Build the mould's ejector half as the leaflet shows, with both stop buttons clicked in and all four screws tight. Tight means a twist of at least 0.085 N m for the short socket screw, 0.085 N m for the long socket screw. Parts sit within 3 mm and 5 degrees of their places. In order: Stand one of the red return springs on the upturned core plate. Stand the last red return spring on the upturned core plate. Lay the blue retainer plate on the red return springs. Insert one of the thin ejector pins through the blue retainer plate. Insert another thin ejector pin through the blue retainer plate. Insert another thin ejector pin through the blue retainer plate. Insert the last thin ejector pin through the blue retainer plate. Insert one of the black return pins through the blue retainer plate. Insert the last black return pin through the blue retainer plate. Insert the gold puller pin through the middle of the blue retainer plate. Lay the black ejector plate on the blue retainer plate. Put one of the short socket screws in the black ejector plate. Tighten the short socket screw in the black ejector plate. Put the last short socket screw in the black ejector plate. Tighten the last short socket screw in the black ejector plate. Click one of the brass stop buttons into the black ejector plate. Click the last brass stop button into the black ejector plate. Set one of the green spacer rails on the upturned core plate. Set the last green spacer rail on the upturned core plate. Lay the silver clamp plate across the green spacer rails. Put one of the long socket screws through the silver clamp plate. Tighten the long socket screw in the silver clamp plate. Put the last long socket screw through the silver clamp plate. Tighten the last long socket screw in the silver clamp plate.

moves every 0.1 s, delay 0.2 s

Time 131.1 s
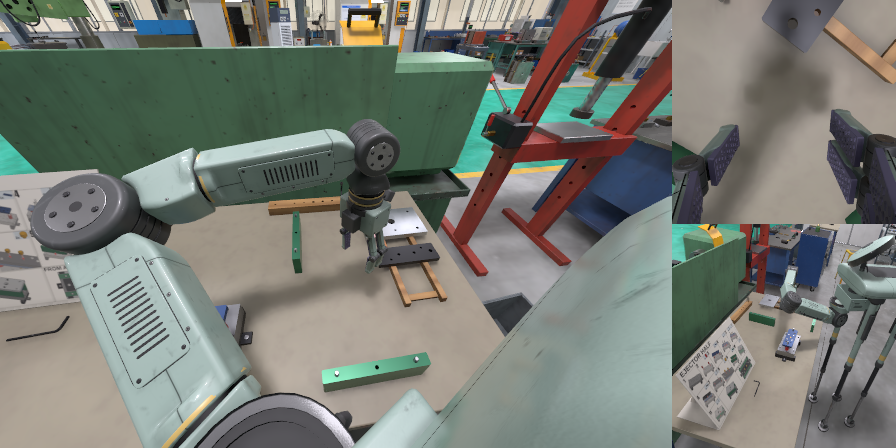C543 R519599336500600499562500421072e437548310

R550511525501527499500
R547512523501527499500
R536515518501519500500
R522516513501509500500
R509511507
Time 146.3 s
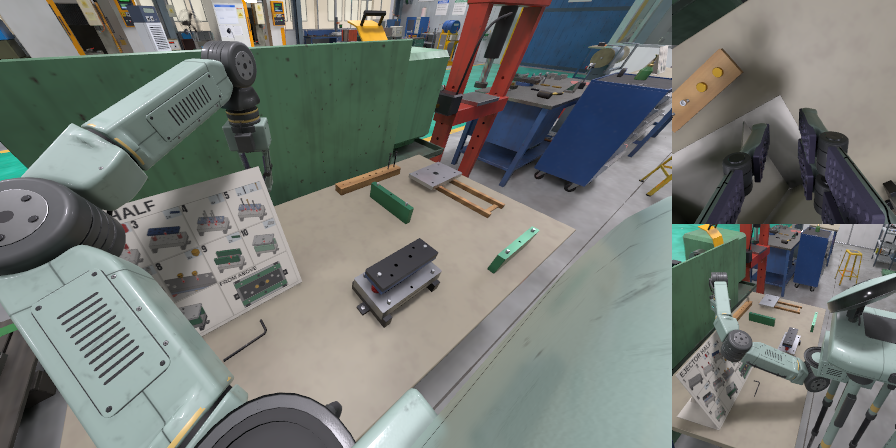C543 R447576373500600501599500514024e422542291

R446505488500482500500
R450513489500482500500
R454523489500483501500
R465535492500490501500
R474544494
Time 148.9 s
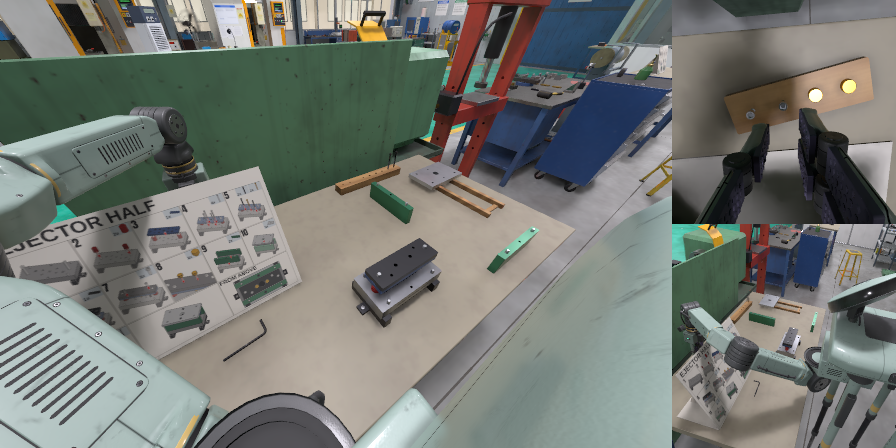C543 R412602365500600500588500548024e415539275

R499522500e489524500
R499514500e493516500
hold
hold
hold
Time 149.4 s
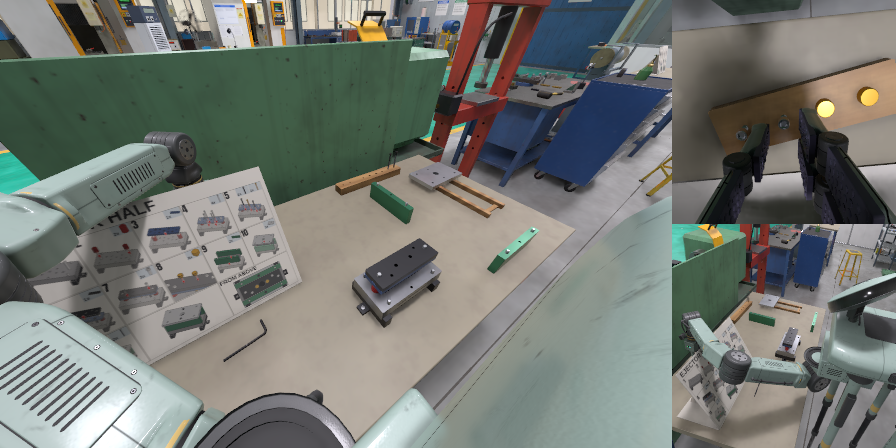C543 R412612365500600500588500547023e411549275

hold
Re503493501
R500500500e508482501
R500500500e512475502
Re514474503
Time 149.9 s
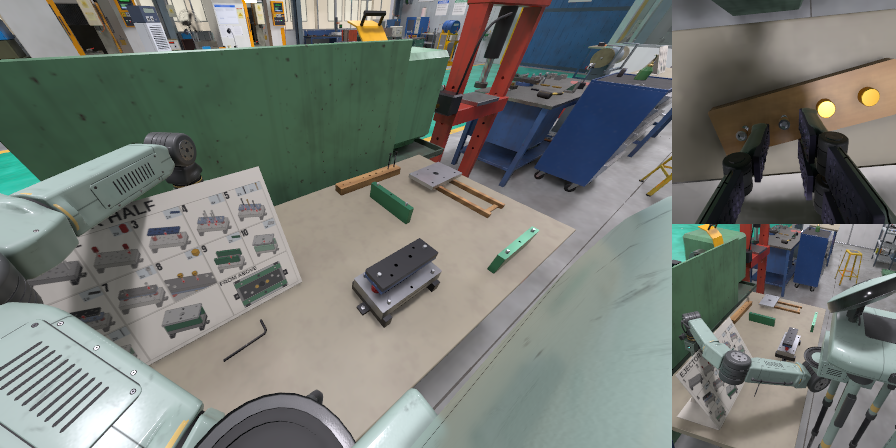C543 R412612366500600500588500547024e412546275

Re515475504
Re512481504
hold
hold
hold
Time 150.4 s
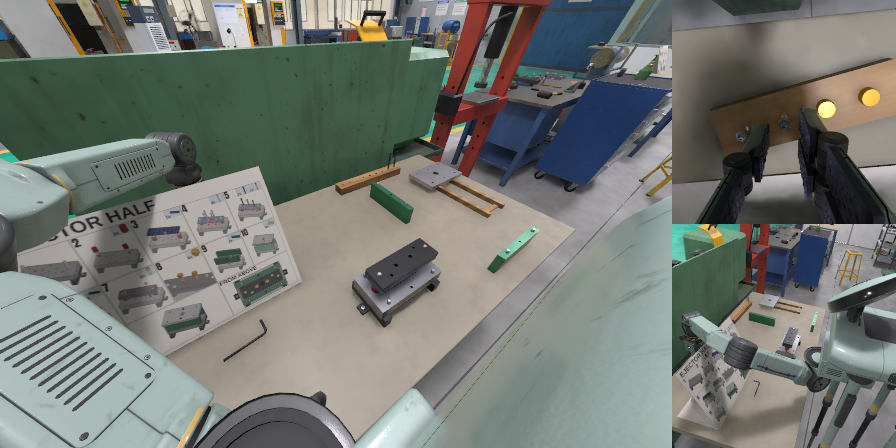C543 R412612366500600500588500547024e418535277

R500505500
R500510500e496507500
R500509500e496507500
Re498504500
hold
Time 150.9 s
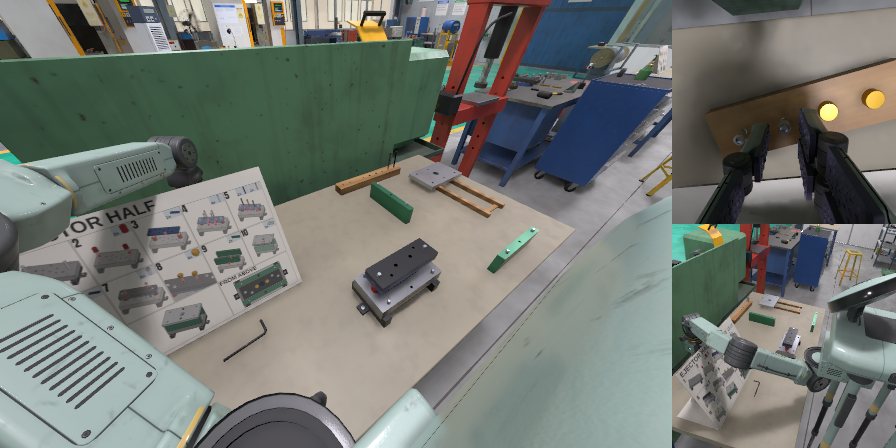C543 R412615365500600500588500547023e417537277

hold
R500500500500500500484
hold
hold
hold
hold
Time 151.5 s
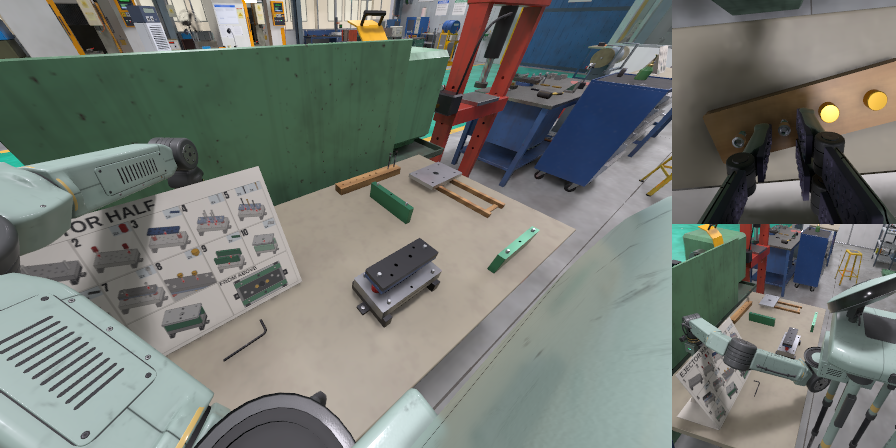C543 R412615366500600500588500547012e417537277

R500500500500500500496
hold
hold
hold
hold
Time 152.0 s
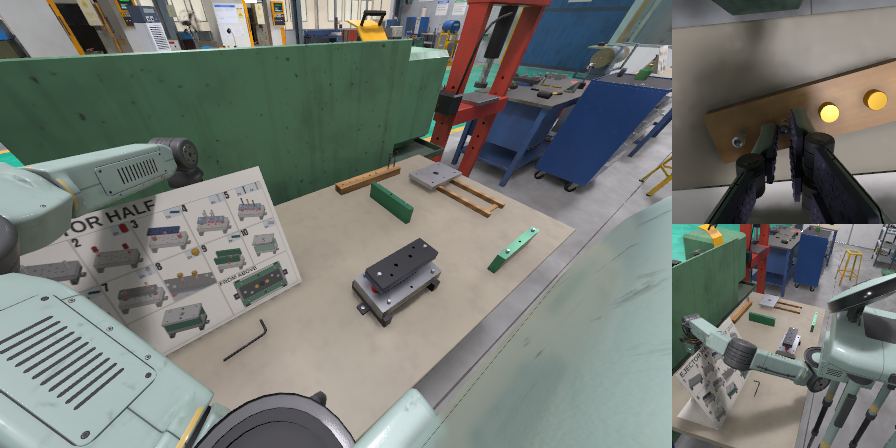C543 R412615366500600500588500547009e417537277

R500492500500500500504e497503499
R502485501e495506498
R512480504500503500500e495509501
R526482508499507500500e497513507
R540484514499512500500e498518515
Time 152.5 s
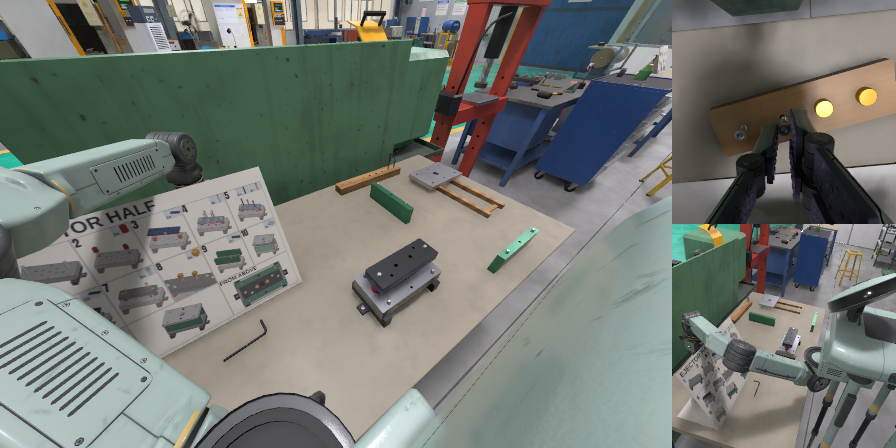C543 R414610366500600500589500546009e415540276

R549489517500514500500e499524523
R554491519500515500500e503522526
R553492519500515500500e511511528
R553491519500515500500
R553491518500515500500
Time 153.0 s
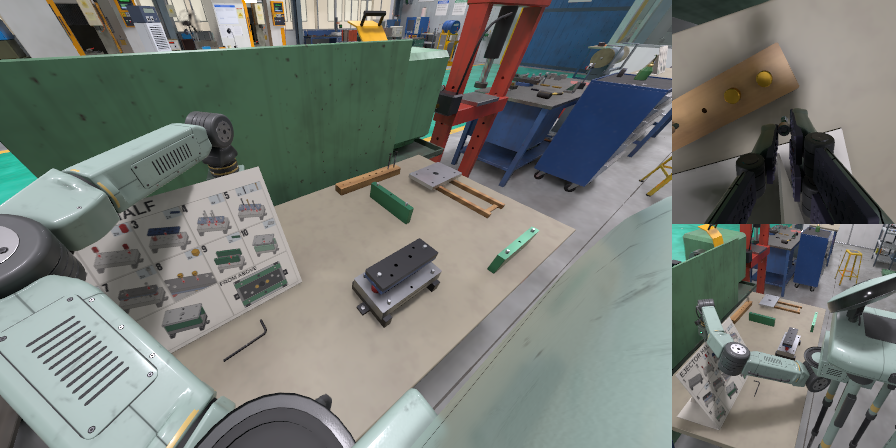C543 R438604375500600500597500523009e417548287

R552491518500515499500
R553492519500515499500
R554492519501515500500
R553492518501515500500
R552491518501515500500
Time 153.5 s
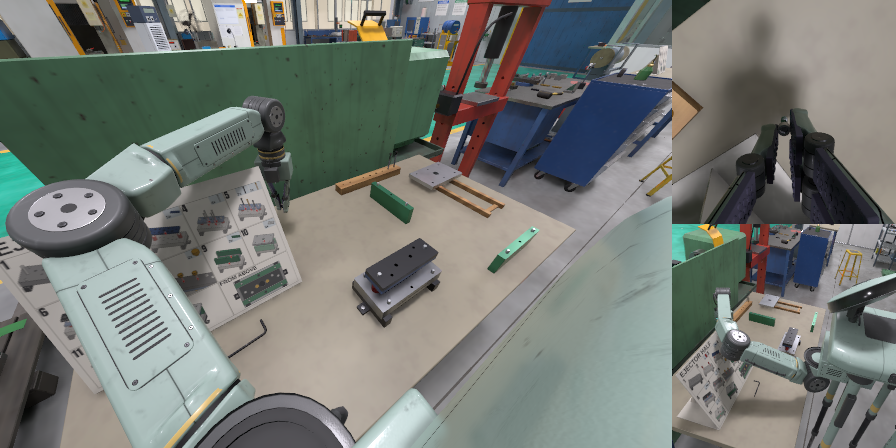C543 R466599384500600500600500496009e429547302

R553491518500515500500
R552492515500515500500
R554491509500516500500
R550491494501516500500
R547490478501517500500
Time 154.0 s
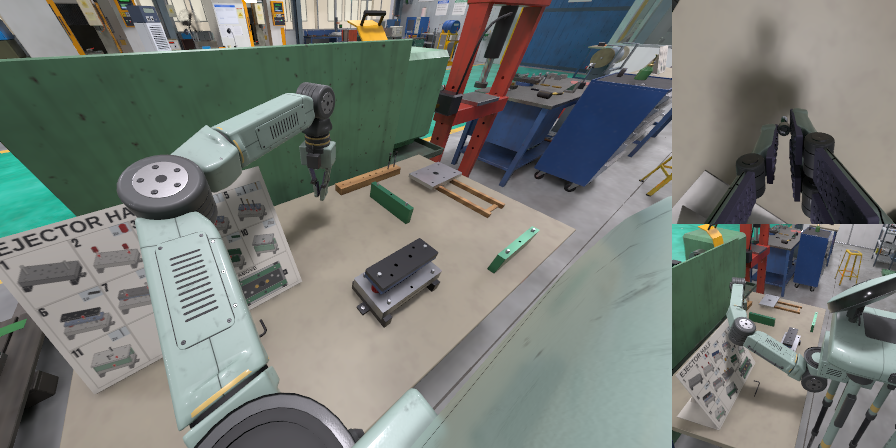C543 R493595392500600499595500469009e447547316

R541491465500516499500
R535491459499515499500
R533491456499515499500
R533491455499515500500
R533492454499515500500
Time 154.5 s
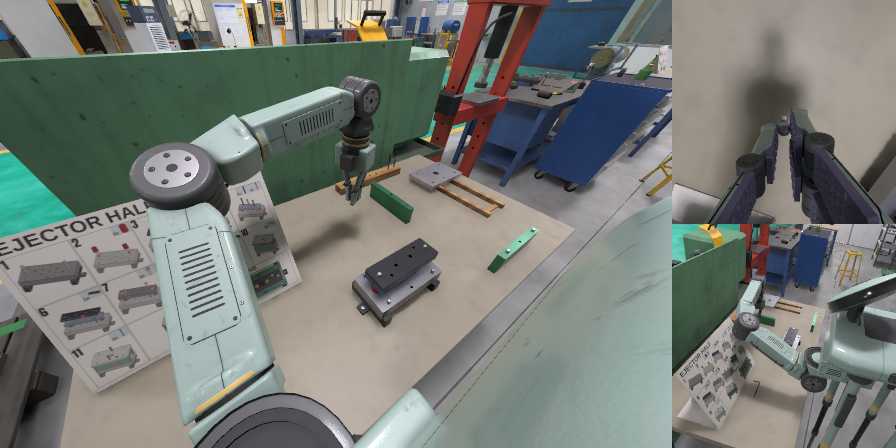C543 R515590375500600501582500443009e448542315

R533492454499515500500e503506505
R533492455499515499500e505509508
R533492456499515499500e510503507
R533493456499515500500e514496505
R532495457500515500500e515496506
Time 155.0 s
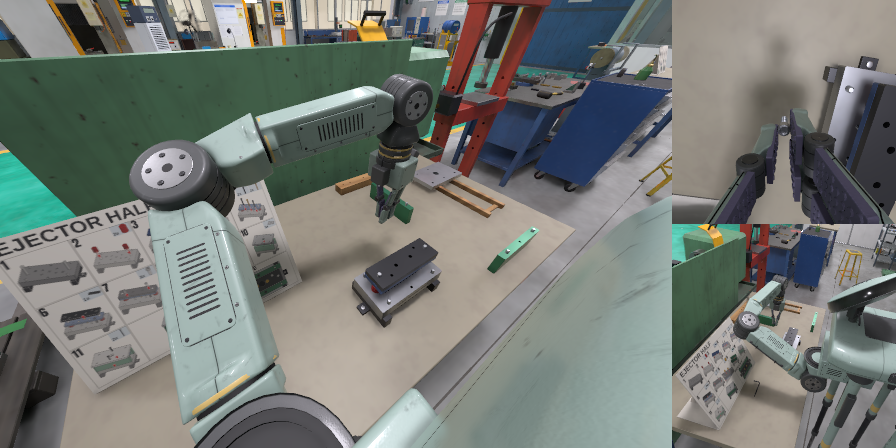C543 R532586352500600501564500423009e451542316

R524502466500511500500
R516507478499506500500
R508507489
R503503497499501499500
hold
